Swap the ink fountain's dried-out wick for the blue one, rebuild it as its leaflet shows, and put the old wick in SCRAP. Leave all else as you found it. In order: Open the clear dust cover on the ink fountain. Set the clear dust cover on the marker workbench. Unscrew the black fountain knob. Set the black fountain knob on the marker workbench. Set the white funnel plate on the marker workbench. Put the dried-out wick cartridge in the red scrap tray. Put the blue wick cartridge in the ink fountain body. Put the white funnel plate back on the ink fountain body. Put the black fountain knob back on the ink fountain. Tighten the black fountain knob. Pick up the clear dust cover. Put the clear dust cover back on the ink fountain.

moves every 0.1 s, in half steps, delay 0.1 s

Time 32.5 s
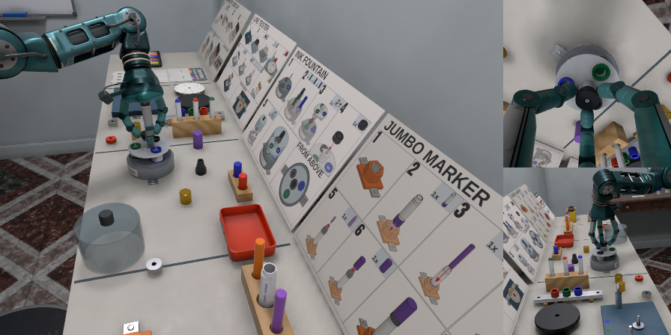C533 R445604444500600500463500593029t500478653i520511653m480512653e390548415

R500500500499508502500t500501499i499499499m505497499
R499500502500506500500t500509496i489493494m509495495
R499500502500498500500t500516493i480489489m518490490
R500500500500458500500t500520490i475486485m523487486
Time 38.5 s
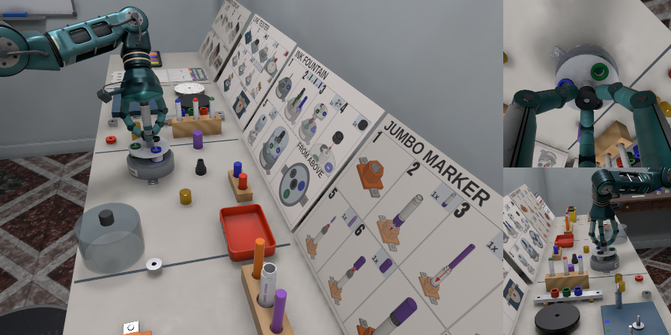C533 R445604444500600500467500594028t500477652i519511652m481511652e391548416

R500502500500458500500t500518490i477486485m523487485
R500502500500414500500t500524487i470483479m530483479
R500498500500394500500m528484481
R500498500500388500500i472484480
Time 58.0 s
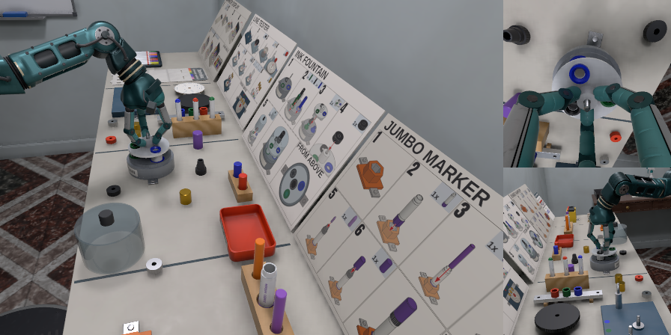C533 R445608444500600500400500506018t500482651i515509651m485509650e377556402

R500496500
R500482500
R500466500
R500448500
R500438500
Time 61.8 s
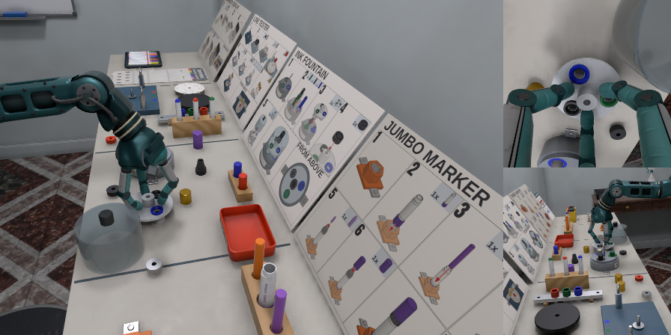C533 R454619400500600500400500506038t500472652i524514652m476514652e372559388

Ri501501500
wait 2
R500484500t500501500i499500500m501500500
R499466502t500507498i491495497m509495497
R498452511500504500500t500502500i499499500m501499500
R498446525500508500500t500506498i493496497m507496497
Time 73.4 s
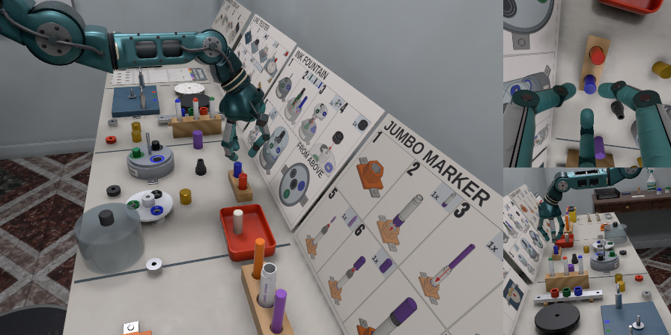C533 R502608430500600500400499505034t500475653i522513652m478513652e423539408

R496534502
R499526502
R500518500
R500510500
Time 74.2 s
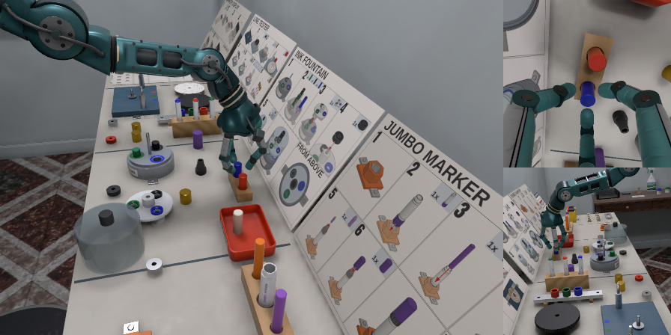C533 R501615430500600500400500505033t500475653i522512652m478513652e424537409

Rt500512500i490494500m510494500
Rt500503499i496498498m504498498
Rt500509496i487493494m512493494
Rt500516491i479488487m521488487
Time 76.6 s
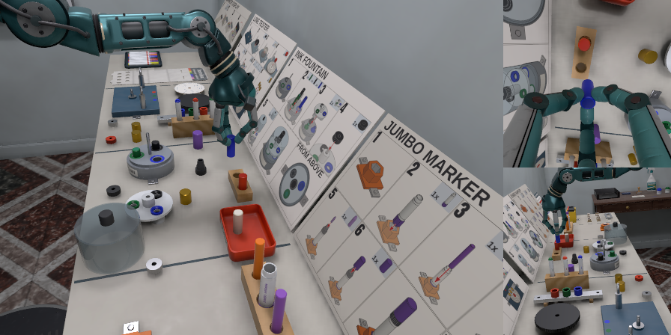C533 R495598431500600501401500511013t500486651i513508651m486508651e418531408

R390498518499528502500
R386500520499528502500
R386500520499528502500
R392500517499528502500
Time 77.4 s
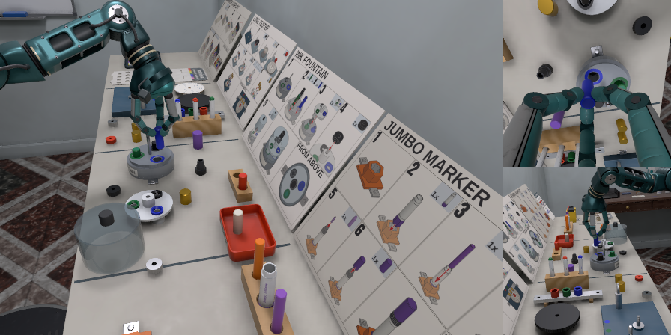C533 R452599438501600501411501545013t500486651i513508651m486508651e386553406

R493532503i474486483m525487484
R500518500499500502500i474486483m525487484
Ri474486483m525487484
R500500500i474486482m526487483
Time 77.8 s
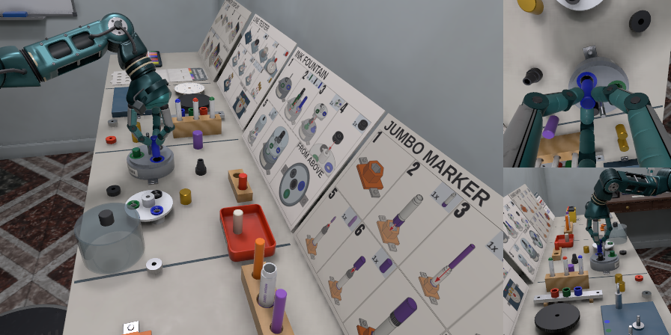C533 R451605438500600500412500547013t500486651i513507652m486508651e384554406

Ri474486482m526487483
R500502500i474486482m526487484
R503508499i474486482m526487484
R504516498i474486482m526487483
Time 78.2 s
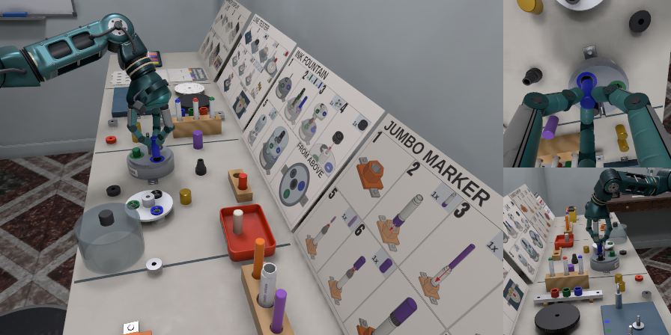C533 R451606438500600500412500547013t500486651i513508652m486508651e384554406

R501522498i474486482m526487483
R500526500i474486482m526487483
R500528500i474486482m526487483
R500526500i474486482m526487483
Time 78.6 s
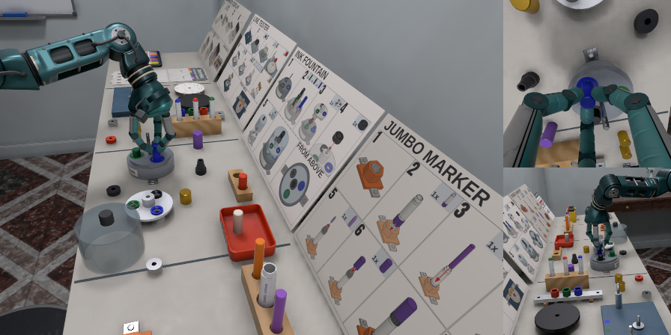C533 R451611438500600500412500547013t500486651i513508652m486508651e384554406

R500524500i474486482m526487483
R500520500i474487482m526487483
R500512500i474487482m526487483
Ri474487482m526487483
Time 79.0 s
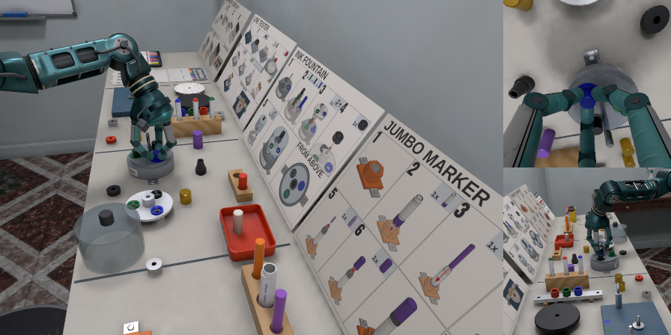C533 R451615438500600500412500547013t500486651i513508652m486508651e384554406

Ri474487482m526487483
Ri474487482m526487483
Rt500514493i479490487m520490488
Rt500505498i493496497m507496497
Rt500499500i501500500m499500500
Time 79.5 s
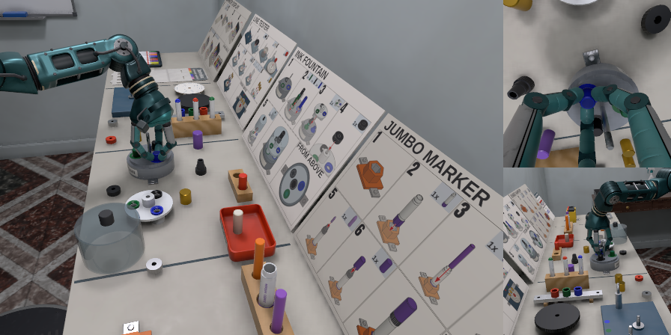C533 R451616438500600500412500547014t500486652i513508652m486508652e384554406

hold
R500500500t500499499i501501499m499501499
Rt500498499i501501499m499501499
Rt500494500i505503500m495503500
Rt500492501i507504501m493504501
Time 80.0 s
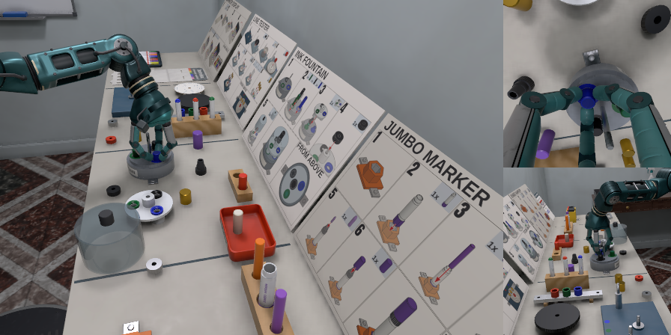C533 R451615438500600500412500547019t500483651i516509652m484509651e384554406

Ri505503501m495503501
Rt500496501
hold
hold
R500480500t500497500i503502500m497502500
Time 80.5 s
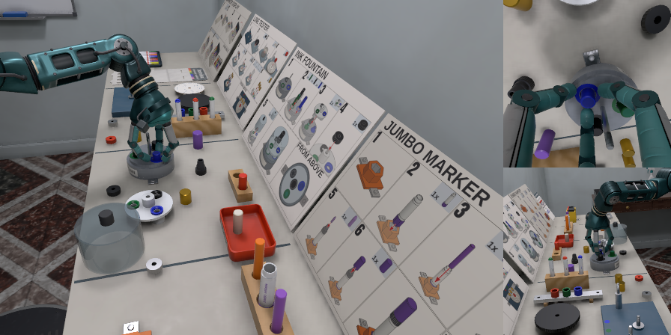C533 R451615438500600500412500547033t500475653i521512652m478513652e384554406

R500460500t500497500
R500442500
R499432497
R501438484
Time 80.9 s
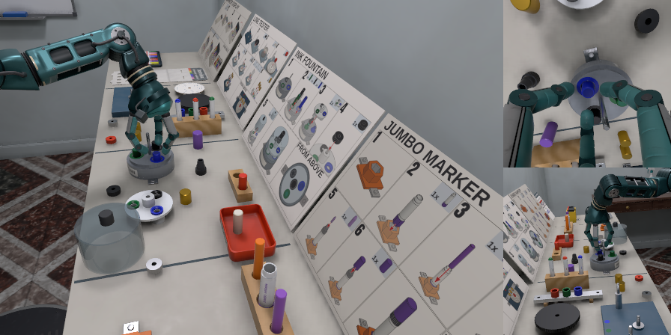C533 R451606438500600500412500547039t500472653i524514652m475514652e384554406

R503456466
R507488440
R509516415
R508530397
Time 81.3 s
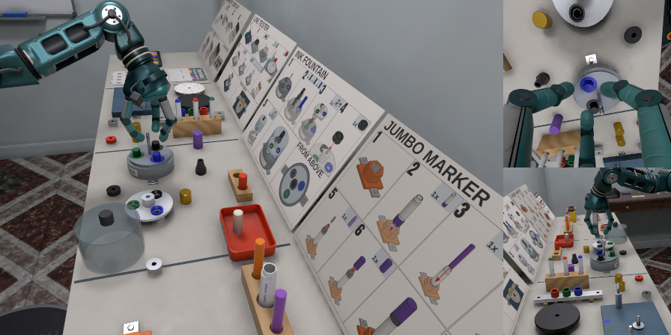C533 R452599431500600500412500547039t500472653i524514652m475514652e383555402

R509532393
R509532400
R509528415
R505520438
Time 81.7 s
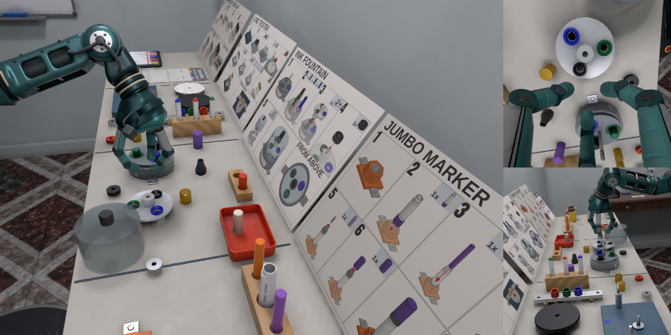C533 R454605409500600501412499547039t500472653i524514652m475514652e378558393

R503512463
R502506482
hold
hold
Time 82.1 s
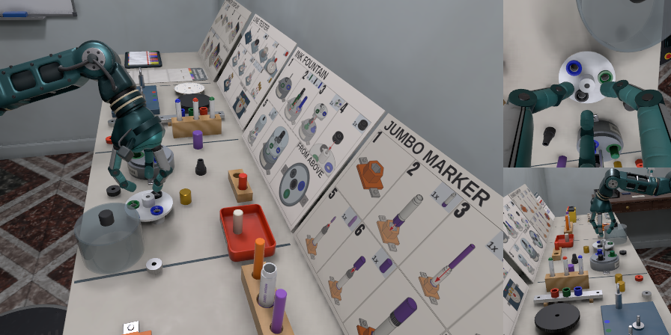C533 R455608400500600500412500547039t500472653i524514652m475514652e376558390

hold
hold
R500514500
R500530500
R499538502
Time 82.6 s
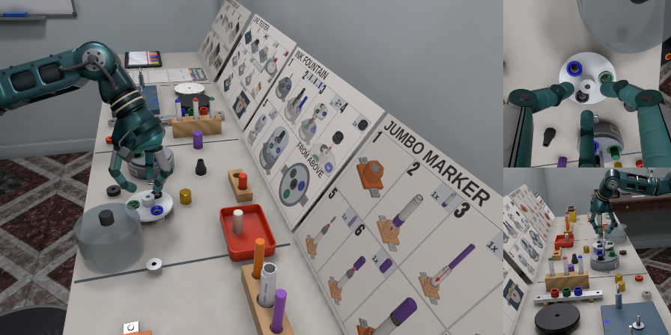C533 R455610400500600500412500547039t500472653i524514652m475514652e376558390

R499536502
R500528500
R500520500
R500510500
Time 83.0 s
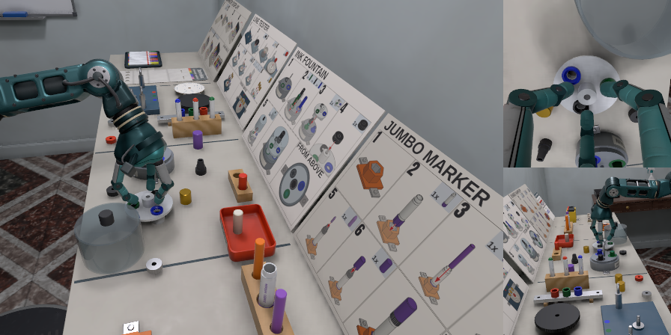C533 R454617400500600500412500547039t500472653i524514652m475514652e376559390

hold
hold
Rt500506500i495497500m504497500
Rt500512500i490494500m509495500
Rt500511500i490494500m510494500
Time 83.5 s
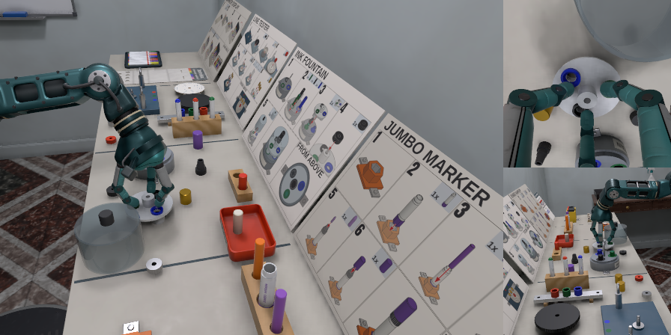C533 R454618400500600500412500547034t500475653i522513653m477513652e375559390

Rt500506500i495497500m504498500
Rt500500499i500500499m502499500
Rt500511495i486492493m512493494
Rt500521489i475485484m524486485
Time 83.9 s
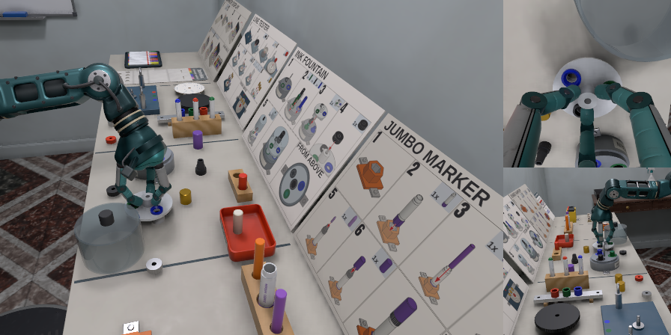C533 R454618400500600500412500547023t500481653i517510653m482510653e375559390

Rt500527484i467481476m531482477
Rt500521489i474485483m525486484
Rt500519490i476486485m522487486
hold
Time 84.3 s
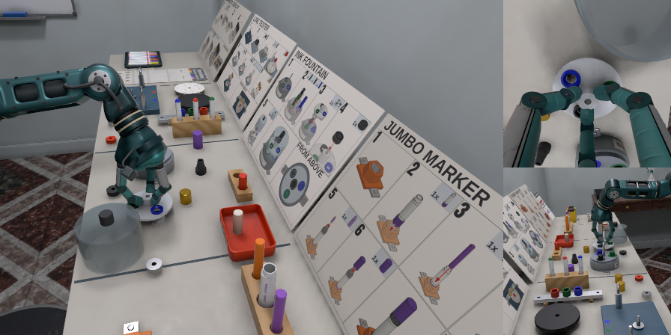C533 R454618400500600500412500547019t500483652i516509652m484509652e375559390

hold
R500482500
R500462500
R500440500
R499428502t500520489i475485483m524486484
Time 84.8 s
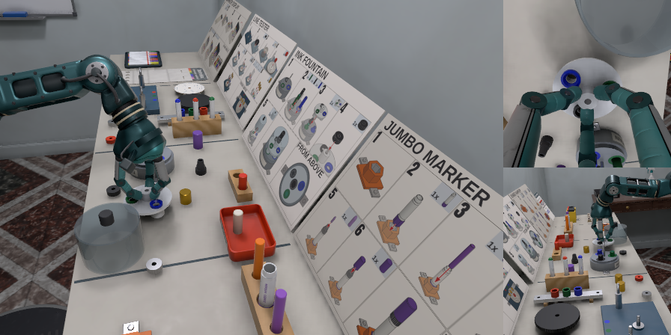C533 R454611400500600500412500547019t500483652i516509652m484509652e375559390

R495428518t500522488i472484481m527485482
R492436540t500525486i469482478m529483479
R486450568t500526485i468481476m530483477
R481462590
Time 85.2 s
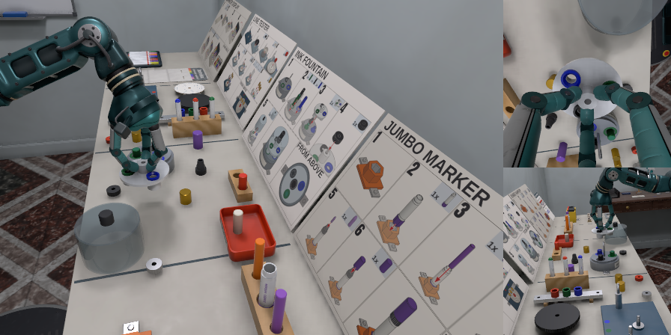C533 R453597408500600500412500547018t500484652i516509652m484509652e378558393

R479468604
R477470607
R476472604
R479474597
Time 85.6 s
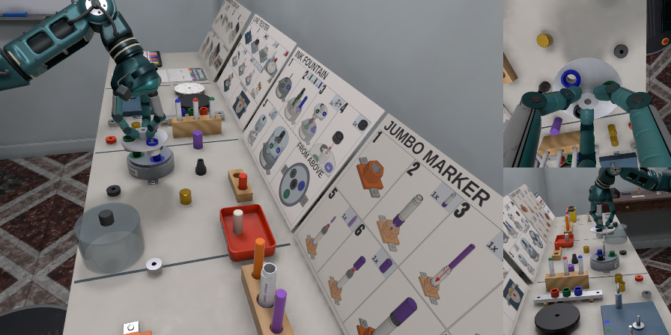C533 R448591430500600500412501547018t500484652i516509652m484509652e382555402

R484482578
R488494557
R492508533
R497518515
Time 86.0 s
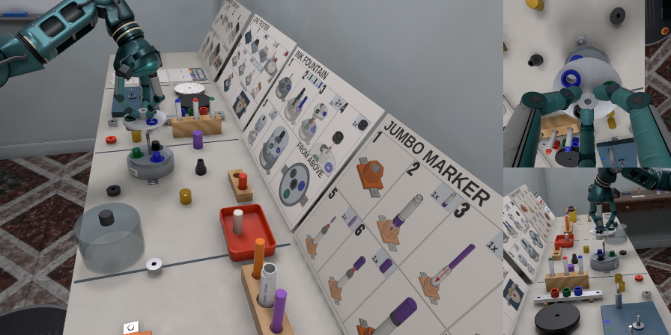C533 R445589443500600500412500547018t500484652i516509652m484509652e384553409

R501514503
hold
hold
R498500499
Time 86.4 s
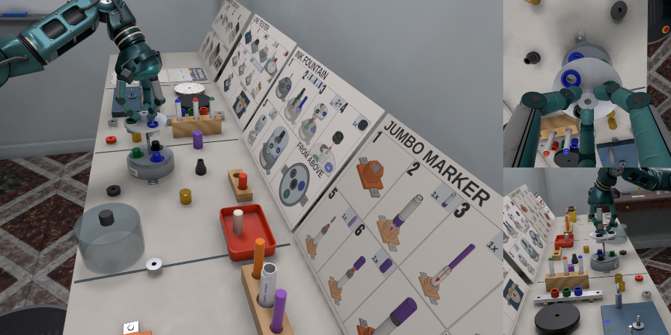C533 R445591444500600500412500547018t500484652i516509652m484509652e383553409

hold
R500506500500498500500
R503514499
R503520499
R500522500
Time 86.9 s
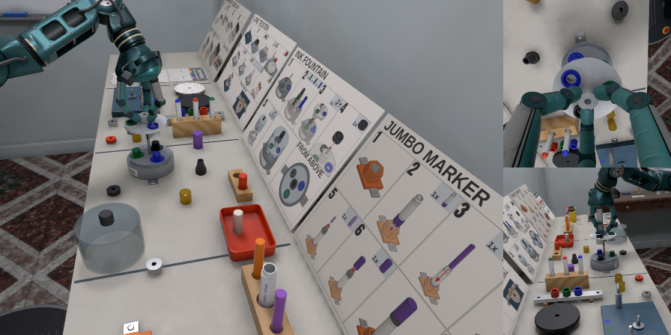C533 R445593444500600500411500546018t500484652i516509652m484509652e383553409

R500530500
R500538500
R500538500501500498500
R500534500
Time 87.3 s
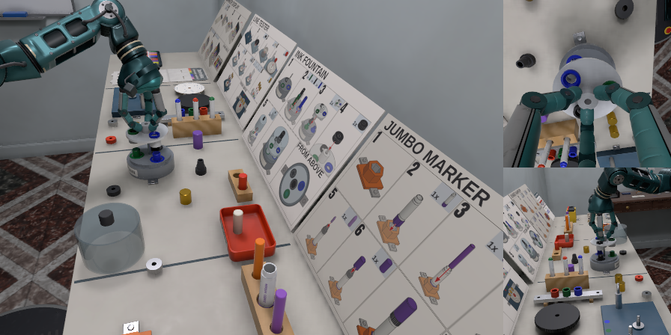C533 R445600444500600500411500546018t500484652i516509652m484509652e382554408

R500528500
R500526500
R500522500
R500518500
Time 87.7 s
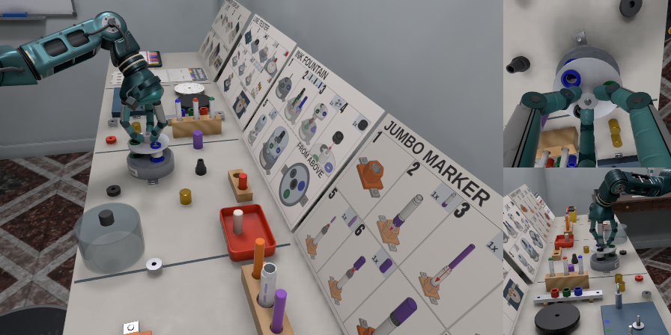C533 R445606444500600500411500546018t500484652i516509652m484509652e381554407

hold
R500502500
hold
hold
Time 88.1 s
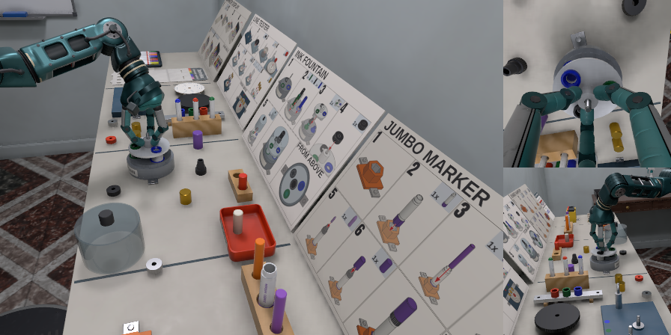C533 R445608444500600500411500546019t500483652i516509652m484509652e381554407

Rt500513493i483489490m517491491
Rt500500501i499500500m501500500
Rt500499500i501500500m499500500
R500502500t500499500i501501500m499501500
Rt500499499i501501499m499501499
Rt500498499i502501499m498501499
Rt500490500i507504500m492504500
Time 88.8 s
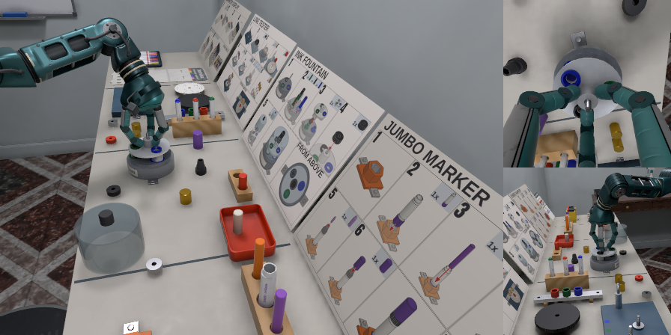C533 R445609444500600500411500546025t500480652i518511652m482511652e381554407

Rt500489500
Ri506503501m496502501
Rt500497500i504502500
Rt500501500i504502500
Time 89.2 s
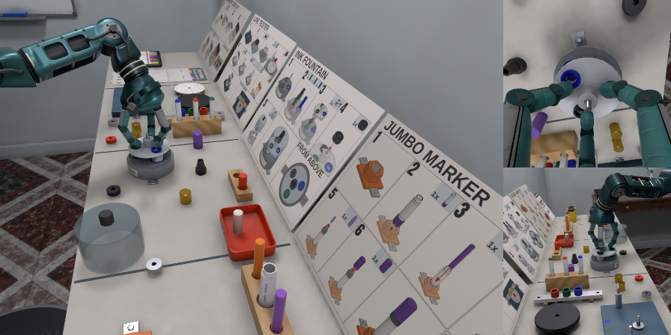C533 R445609444500600500411500546040t500470652i523514652m475514652e381554407

hold
Ri500500501
Ri499499500
Ri498499500
R500492500t500498500i501500500m498501500
R500474500
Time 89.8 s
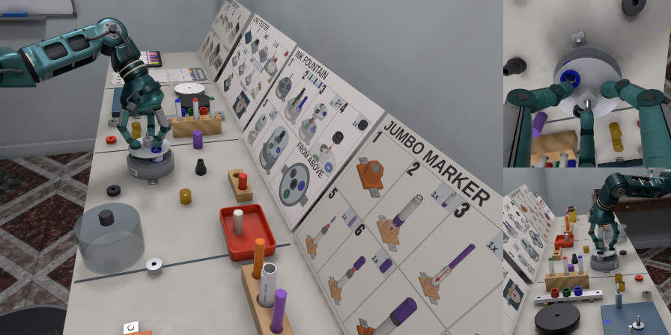C533 R445608444500600500411500546040t500471652i525515652m476514653e381554407

R500454500
R500436500
R495440489
R488462475
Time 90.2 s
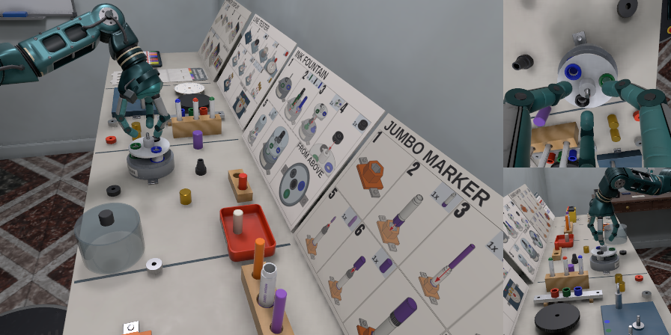C533 R445597444501600501411500546044t500470652i526515652m474515653e382554407

R478496454
R467526435
R459546420
R457554413
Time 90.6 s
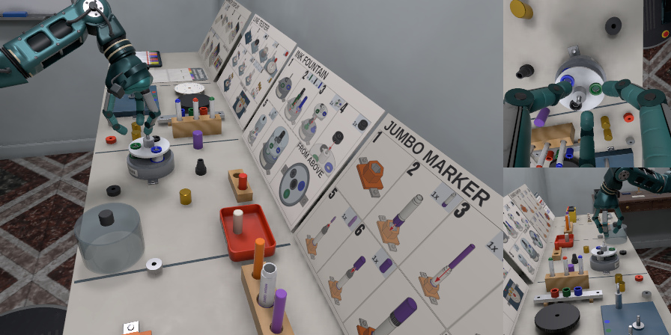C533 R439598433500600500411500546044t500470652i526515652m474515653e373558397

R459552420
R465548433
R476544453
R488536475
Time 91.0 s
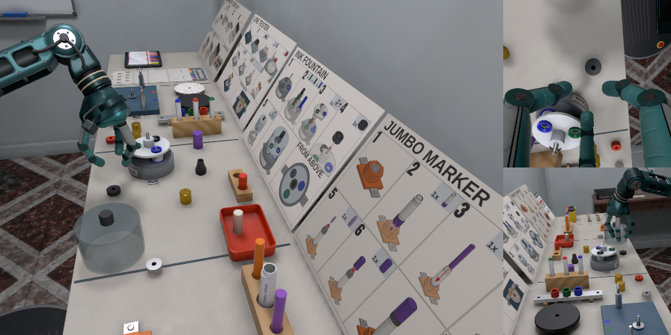C533 R432608418500600501411500546044t500470652i526515652m474515653e363560388

R496524492
hold
hold
hold
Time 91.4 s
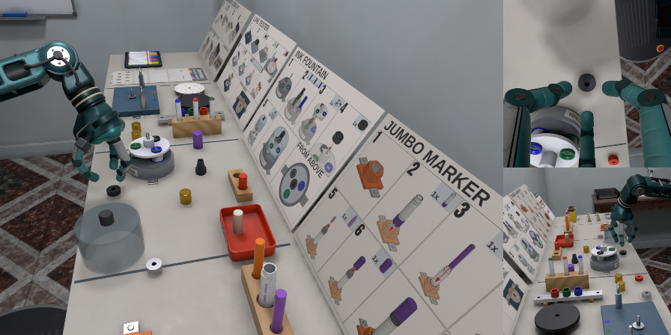C533 R430614415500600500411500546044t500470652i526515652m474515653e359560386

hold
hold
hold
R502500501
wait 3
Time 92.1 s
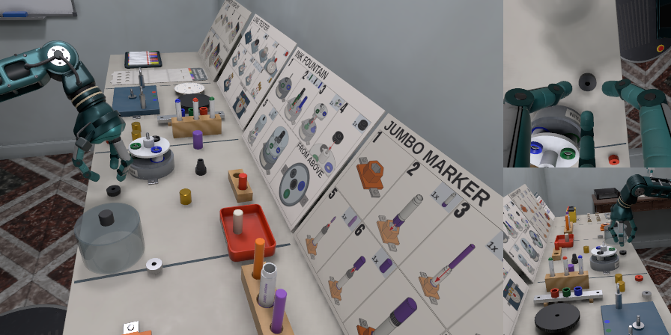C533 R430613415500600500411500546044t500470652i526515652m474515653e360560386

R500512500
R500526500
R500538500
R500542500
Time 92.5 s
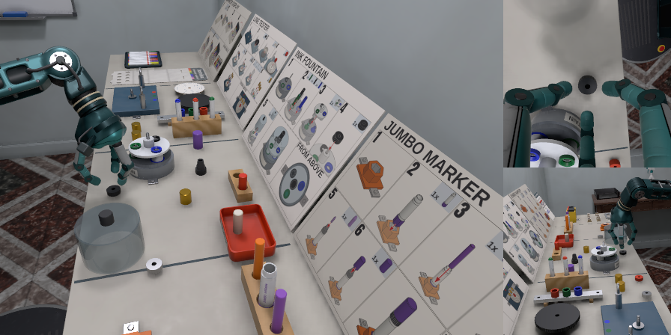C533 R430618415500600500411500546044t500470652i526515652m474515653e360560386

R500534500
R498522499
R500514500
R500512500
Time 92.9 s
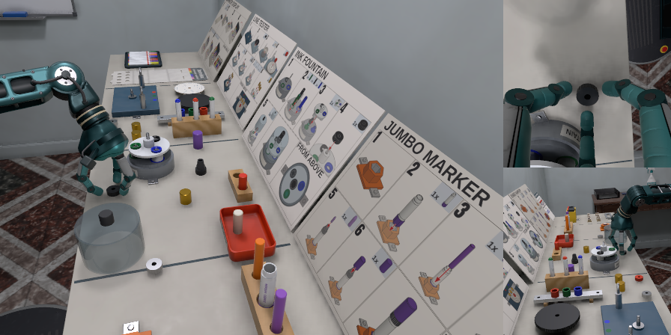C533 R430624415500600500411500546044t500470652i526515652m474515653e360560386

R500508500
hold
hold
Rt500502500i498499500m503498500
Rt500508500i493496500m508496500
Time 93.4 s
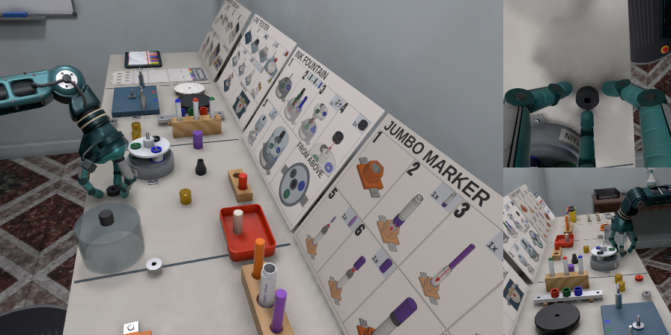C533 R430625415500600500411500546044t500470652i526515652m474515653e360560386

Rt500511500i490494500m511494500
Rt500511500i490494500m506496500
Rt500506498i491495496m509495496
Rt500514492i481489488m520488487
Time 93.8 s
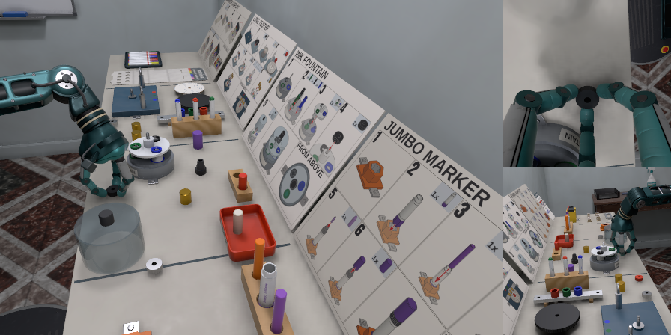C533 R430625415500600500411500546026t500479653i519511653m481511653e360560386

Rt500523486i470483478m530482478
Rt500524486i470483478m530482478
Rt500523487i471483479
hold
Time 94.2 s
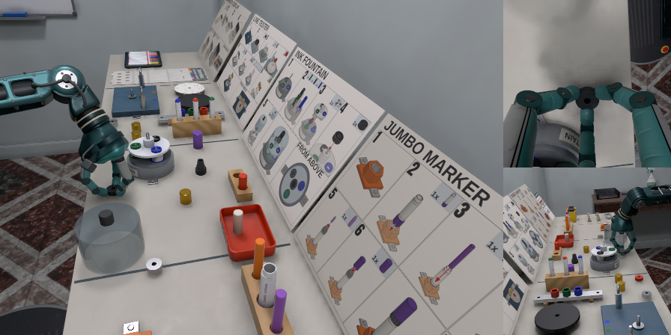C533 R430625415500600500411500546022t500480651i517510651m483510651e360560386

hold
R500482500
R502464501
R502446504500496500500
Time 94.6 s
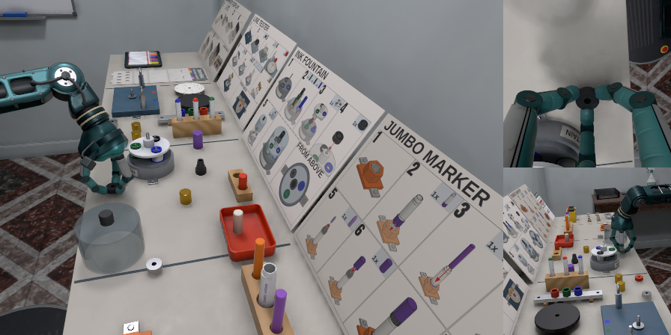C533 R430621415501600500411500546022t500480651i517510651m483510651e360560386

R505436511499490502500
R513440528499476502500
R522450546500460500500
R528458555500452500500
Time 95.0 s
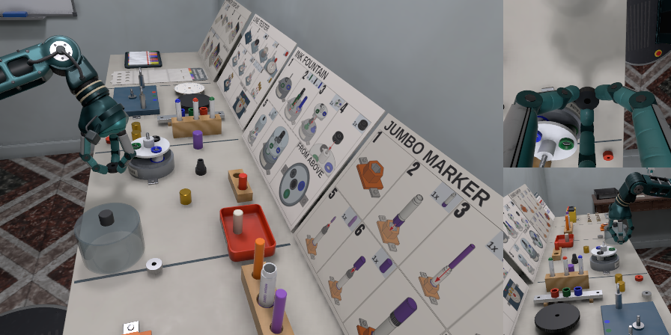C533 R432610419500600500406500534022t500480651i517510651m483510651e361560387

R531460559500448500500
R531460559500448500500
R531460559500448500500
R529460558502448501500
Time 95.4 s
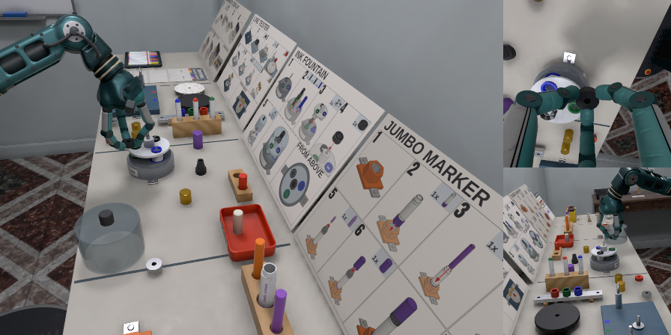C533 R439601432500600499400500497022t500480651i517510651m483510651e368560393

R527464557502450501500
R523480544500460500500
R517496533501470498500
R508510517503480499500
